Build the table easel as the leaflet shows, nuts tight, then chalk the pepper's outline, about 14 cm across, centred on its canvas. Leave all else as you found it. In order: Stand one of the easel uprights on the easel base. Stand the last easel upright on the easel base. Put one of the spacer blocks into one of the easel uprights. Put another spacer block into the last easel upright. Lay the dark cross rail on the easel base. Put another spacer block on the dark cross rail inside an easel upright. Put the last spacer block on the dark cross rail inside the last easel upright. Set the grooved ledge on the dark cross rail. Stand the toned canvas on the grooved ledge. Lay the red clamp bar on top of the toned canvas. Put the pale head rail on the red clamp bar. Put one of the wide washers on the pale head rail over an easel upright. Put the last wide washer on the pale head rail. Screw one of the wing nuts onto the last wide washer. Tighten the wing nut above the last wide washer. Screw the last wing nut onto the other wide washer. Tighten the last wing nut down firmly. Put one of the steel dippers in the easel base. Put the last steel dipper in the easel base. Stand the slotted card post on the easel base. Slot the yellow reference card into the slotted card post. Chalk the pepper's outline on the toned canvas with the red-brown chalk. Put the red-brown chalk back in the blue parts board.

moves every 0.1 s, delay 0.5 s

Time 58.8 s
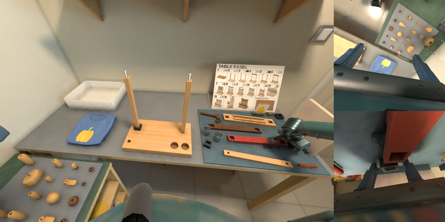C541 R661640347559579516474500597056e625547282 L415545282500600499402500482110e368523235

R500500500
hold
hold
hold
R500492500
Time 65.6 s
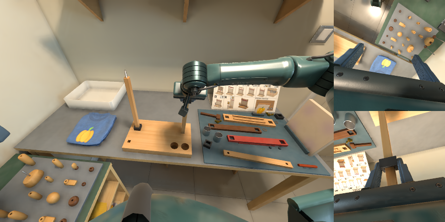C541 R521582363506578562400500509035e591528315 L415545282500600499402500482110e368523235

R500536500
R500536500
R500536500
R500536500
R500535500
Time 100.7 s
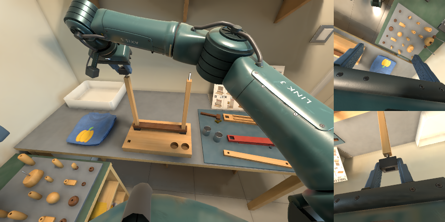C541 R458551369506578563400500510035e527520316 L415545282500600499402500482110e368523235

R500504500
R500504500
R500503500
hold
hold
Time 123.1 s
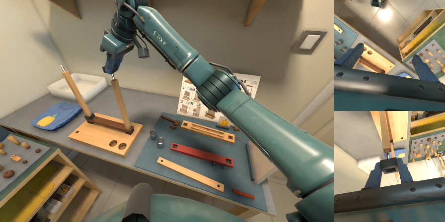C541 R449546362448583519469502405035e532542320 L415545282500600499402500482110e368523235

R501516500
R501510500
R500505500
R500503500
R500503500
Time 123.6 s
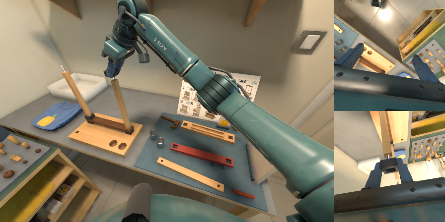C541 R449551362448583519470502405035e533545320 L415545282500600499402500482110e368523235

R500504500
R500504500
hold
R500501500
hold
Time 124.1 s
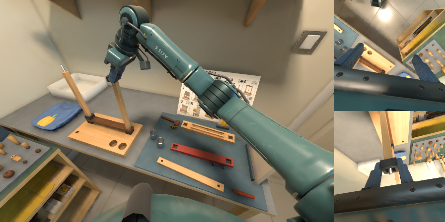C541 R449555362448583518470502405035e534548320 L415545282500600499402500482110e368523235

hold
R500509500
R500519499
R501529498
R501533498
R500535499
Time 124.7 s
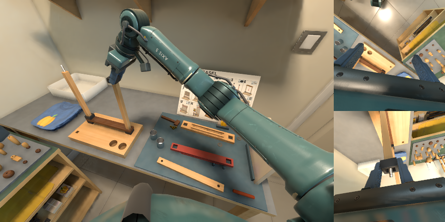C541 R449556362448583518470502405035e534549320 L415545282500600499402500482110e368523235

R500536500
R500537501e503524493
R500537501
R500536500
R500536500
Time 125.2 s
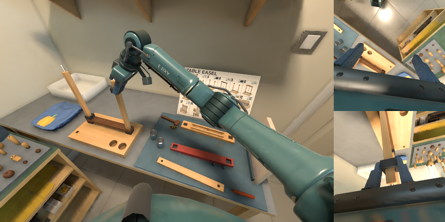C541 R449571362448583518470502405035e537559319 L415545282500600499402500482110e368523235

R500536500
R500536500
R500536500
R500537500
R500536500
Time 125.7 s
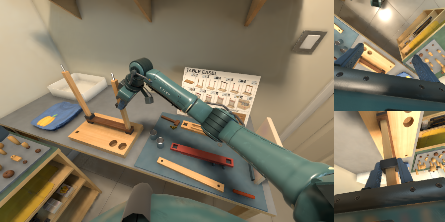C541 R449589362448583518470502405035e539569316 L415544282500600499402500482110e368523235

R500536500
R500533500
R500528500500501500500
R500520500
R500512500
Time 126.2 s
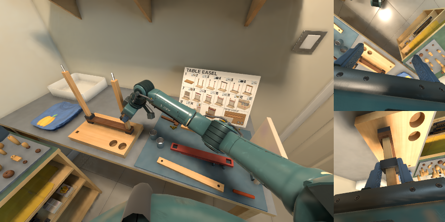C541 R449608362448583518470502405035e540577312 L415544282500600499402500482110e368523235

hold
R501501500
hold
hold
R501501500500500499512
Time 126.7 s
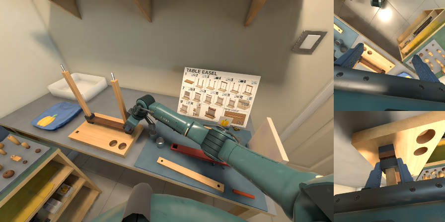C541 R449623362448583518469502405035e540583309 L415544282500600499402500482110e368523235

hold
hold
hold
hold
hold
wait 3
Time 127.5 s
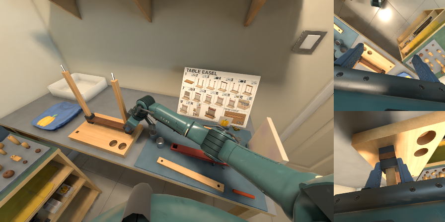C541 R449623362448583519469502405035e539583308 L415545282500600499402500482110e368523236

hold
R501498500
R503495499
R506489498
R510484497
R511483496
R509487497
R504492498
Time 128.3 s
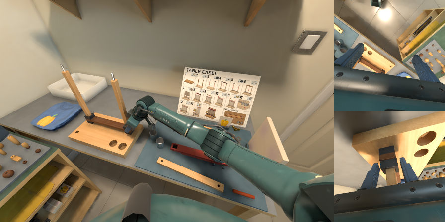C541 R449623362448583518469502405047e540583309 L415544282500600499402500482110e368523235

hold
R500499500
hold
hold
hold
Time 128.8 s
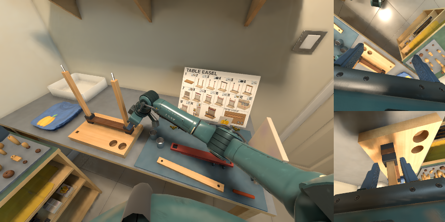C541 R454616360448583519469502405047e545583310 L415544282500600499402500482110e368523236

R501499500500499500500
R502498501501497499500e505494504
R505496502503495498500e508489508
R508496502504494496500e511485511
R511496502504493495500e514481513
R516497504504492494500e517476514
R522498505504492493500e520473514
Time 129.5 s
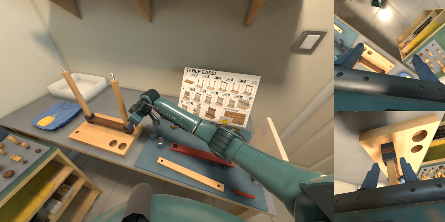C541 R454615360448583518470502405047e546583310 L415544282500600499402500482110e368523235

R529500506503493492500e522470513
R536501508502494491500e524466512
R544501510501495490500e527463510
R552502511499497490500e528461508
R558502512498500491500e530461504
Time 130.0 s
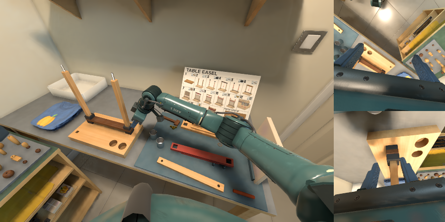C541 R460614361452586518482510402047e552574316 L415544282500600499402500482110e368523236

R562500512497503492500e529461501
R565498511496505493500e528463498
R567497509495507494500e529465494 Le500500500
R565496506495508495500e527467491
R562495504495509497500e527470488
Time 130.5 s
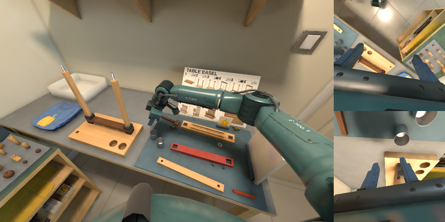C541 R484615367468593516494515401047e569551322 L415545282500600499402500482110e368523235

R558494502495510498500e524476488
R552495499496510499500e523481487
R544496498497510500500e519484488
R536496497497509501500e515485489
R528496497497507501500e512490491
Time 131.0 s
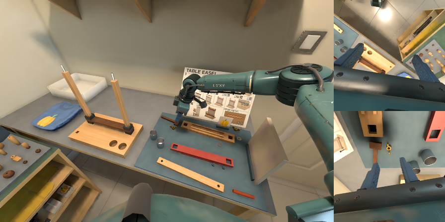C541 R516614372480597513485510402047e582536319 L415545282500600499402500482110e368523235

R519498498498504501500e508494494
R511499499499503500500
hold
R500500500500500500500
R500500500
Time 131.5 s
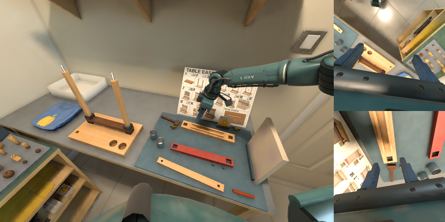C541 R543611372482598509467503406047e594525313 L415545282500600499402500482110e368523235

hold
R500501500500500500529
R499507500
R498514501e501514502
R498519501e502519502
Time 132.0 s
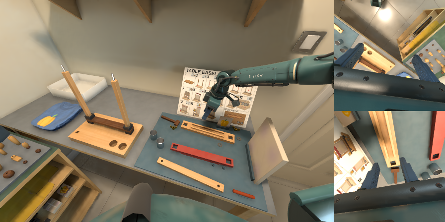C541 R548611371482598508463501407047e597524311 L415545282500600499402500482110e368523235

R499521501e501521503
R498522501
R498523500
R498522501
R498522501
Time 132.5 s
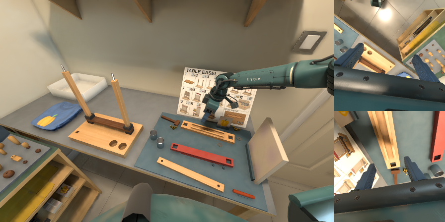C541 R548615371481598508463501407069e597526311 L415545282500600499402500482110e368523235

R497522501
R497522501
R498521501
R498519501
R499516501
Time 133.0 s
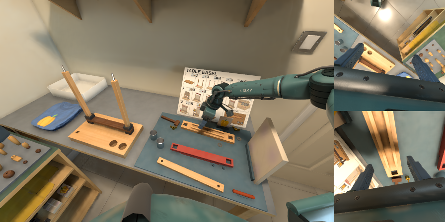C541 R547627372481598508463501407076e595535313 L415545282500600499402500482110e368523235

R499513500
R499508500
hold
hold
R500500500500500500460
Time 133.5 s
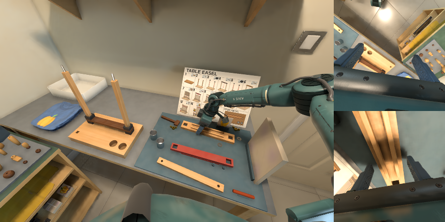C541 R545639372481598508463500407076e591543316 L415545282500600499402500482110e368523235

R501500500500500500460
R500500500500500500460
R500500500500500500460
R500500500500500500460
R500500500500500500490
R500500500500500500490
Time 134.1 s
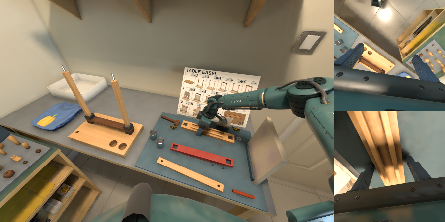C541 R545641372481598508463501407075e590544316 L415545282500600499402500482110e368523235

R500500500500500500490
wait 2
R500494500
R499486500
R493477502
R485471505501499500500
R474469508501497500500
R466470510501496500500
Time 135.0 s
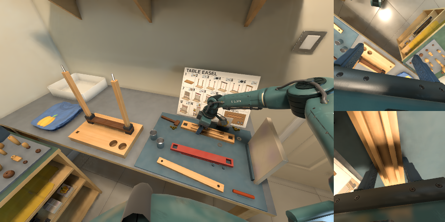C541 R545641372481598508463501407055e590544316 L415545282500600499402500482110e368523235

R463471512501495500500
R463472512501495501500
R463472511502496501500
R463472511502496501500
R466474510502496500500
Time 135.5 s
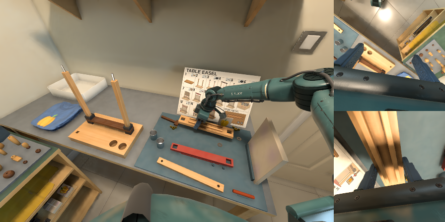C541 R539629374481598509465502406055e589538317 L415545282500600499402500482110e368523235

R470477509501497500500
R478484507501498500500
R487490504
R494495502
hold
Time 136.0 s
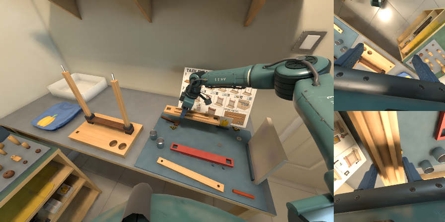C541 R519614380479597510473504404055e576533321 L415545282500600499402500482110e368523235

R500499500
hold
hold
B500502499
B501505497
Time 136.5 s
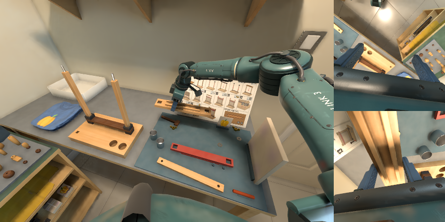C541 R509606383479597511476505403055e568531323 L415545282500600499402500482110e368523235

B502508495
B502512493
B502515491
B503518488
B504521487
B504524485
B505526483
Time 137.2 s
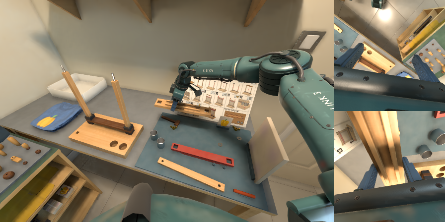C541 R509606383479597511476505403055e568531323 L415545282500600499402500482110e368523235

B505529482
B506531481
B506533479
B506535478
B506537477
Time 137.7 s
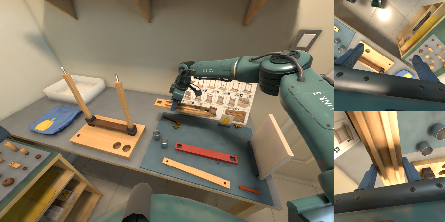C541 R509606383478597511476505403055e568531323 L415545282500600499402500482110e368523235

B507538476
B508538476
B507539476
R500500500 B507539476
B507539475
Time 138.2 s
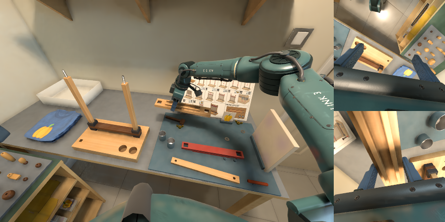C541 R509606383479597511476505403055e568531323 L415545282500600499402500482110e368523235

B507539475
B507538476
B507537477
B507536477
B507535478
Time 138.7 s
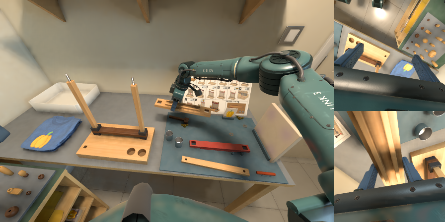C541 R509606383479597511476505403055e568531323 L415545282500600499402500482110e368523235

B506533479
B505531481
B505529482
B505526484
B504523485
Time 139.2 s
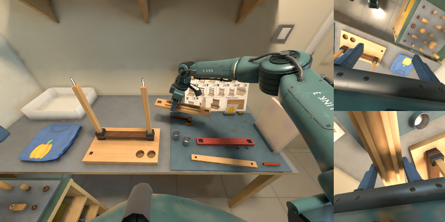C541 R508607383479597511476505403055e566531322 L415545282500600499402500482110e366523236

B504521487
B503518489
B502515491
B502511493
B502508495
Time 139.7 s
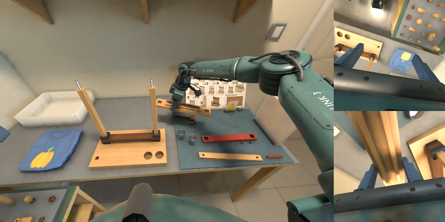C541 R509606383479597511476505403055e568531323 L415545282500600499402500482110e368523235

hold
hold
hold
hold
hold
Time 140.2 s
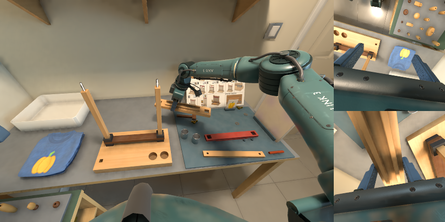C541 R509606383479597511476505403055e568531323 L415545282500600499402500482110e368523235

R496493498
R492485496500499500500
R485474492500497499500
R480465489499494499500
R476458487499493499500
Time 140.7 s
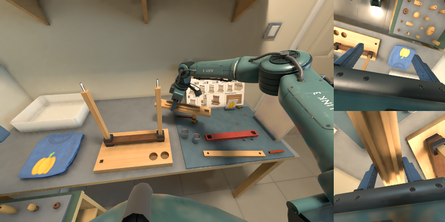C541 R508607383479597511476505403055e567531323 L415545282500600499402500482110e368523235

R475455486499492499500
R474455485499491499500
R474455486499491499500
R474456486499492499500
R473455485499491499500
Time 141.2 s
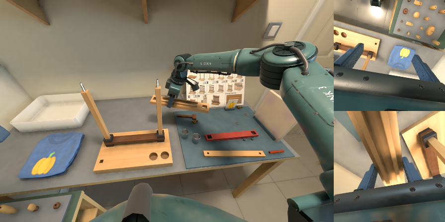C541 R502594380479597509481505402055e564524322 L415545282500600499402500482110e368523235

R471457483499491499500
R469460481499492499500
R467464479499493500500
R465467477499493500500
R462473475
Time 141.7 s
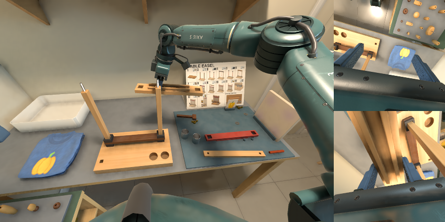C541 R489572373480598505495504400055e557515320 L415545282500600499402500482110e368523235

R460477473
R460483472
R462487473
R470496478
R479504485
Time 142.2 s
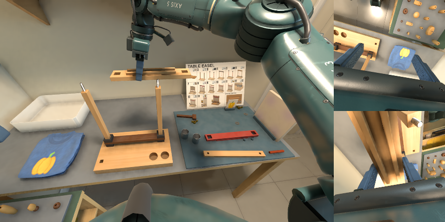C541 R470550361481598500511502401055e537507314 L415545282500600499402500482110e368523235

R489509492
R497511497
R501508500
hold
hold
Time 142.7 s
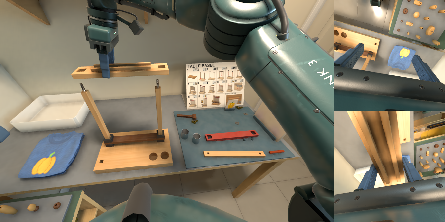C541 R452544348481598500511502401055e525505309 L415545282500600499402500482110e368523236

hold
R500499500e498495497
Re497490493
Re496488491
Re495488490
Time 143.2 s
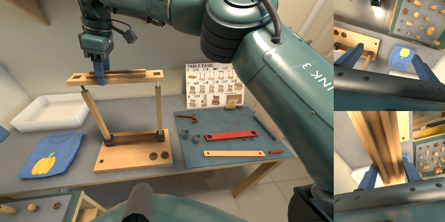C541 R449548346480598500511502401055e525506309 L415545282500600499402500482110e368523235

R499499499e494489489
R499499499500499500500e493490489
Re493490489
Re492491489
R500499500
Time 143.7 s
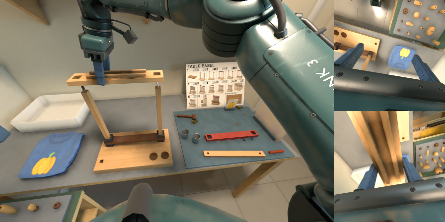C541 R449548346480598500511502401055e524503307 L415545282500600499402500482110e368523235

hold
hold
hold
R501504500
R501510500
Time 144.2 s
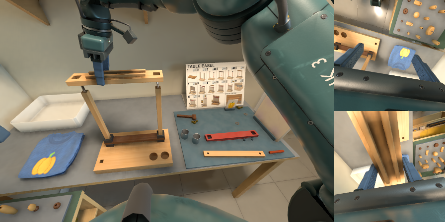C541 R449548346480598499511502401055e520498301 L415545282500600499402500482110e368523235

R501514501
R502515501e506506508
R502513500500501499500e507507509
R501509500
R500505500
R500503500e503504503
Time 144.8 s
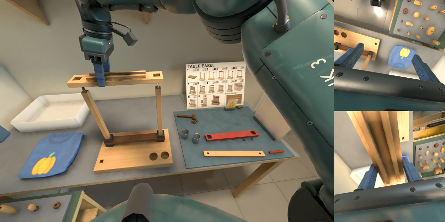C541 R449550346480598499511502401055e520498301 L415545282500600499402500482110e368523235

R501503500e504504505
R501503500e504503504
R500503500e502502502
R500504500e501502501
hold
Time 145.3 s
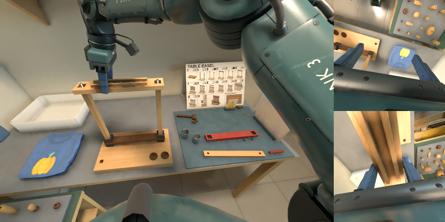C541 R450556346481598499511502401055e522500304 L415545282500600499402500482110e368523235

hold
hold
R500509500
R500520500
R500530500e504512508
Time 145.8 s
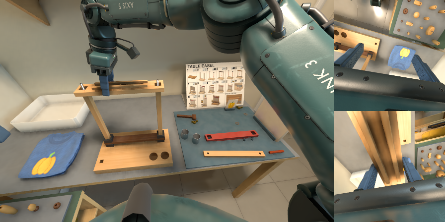C541 R450559346481598499511502401055e524502306 L415545282500600499402500482110e368523235

R500534500e504515510
R500537500
R501537500
R501537500
R500537500
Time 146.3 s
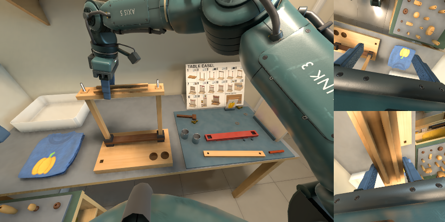C541 R450563346481598499511501401055e524503307 L415545282500600499402500482110e368523235

R500537500
R500537500e500524508
R500537500
R501536501
R500536500e498526505
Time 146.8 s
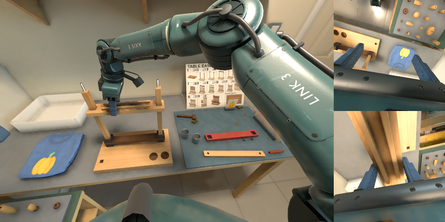C541 R450583346481598499511501401055e525511312 L415545282500600499402500482110e368523235

R500536500e499527504
R501535500
R501531500
R500520500e499518501
R500511500e503513501
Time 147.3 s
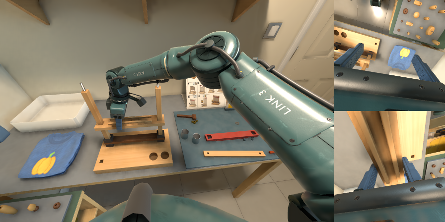C541 R450603346480598499512501401055e524523315 L415545282500600499402500482110e368523235

R501504500
R501501500
hold
hold
R500501500500500500512
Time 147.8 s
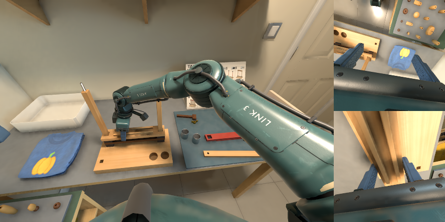C541 R450621346480598499512501401055e523538317 L415545282500600499402500482110e368524235

R499500500
hold
hold
R500496500
R501492500
R503487500
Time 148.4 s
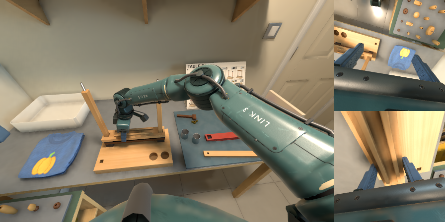C541 R450621346480598499512501401060e523538317 L415545282500600499402500482110e368523235

R504484500
R503485500
R502490499
R501495500
hold
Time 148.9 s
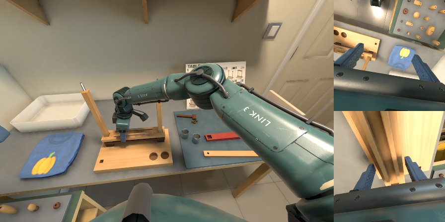C541 R450619346480598499512502401067e524537317 L415545282500600499402500482110e368523235

hold
R500491499500500500469
R501480497
R502466492501498500500
R502456486501497500500
